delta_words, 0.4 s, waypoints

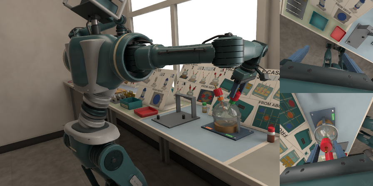R 402 257 937, -22 91 35, -83 2 -56, 45. L -105 69 1374, 0 100 0, 72 0 -70, 110. Base. Camera 448, -2 23 97, 100 9 0

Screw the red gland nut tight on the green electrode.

R down 1 tipaway 12 ccw 48 tipright 19 L right 0 cw 1 B499500500
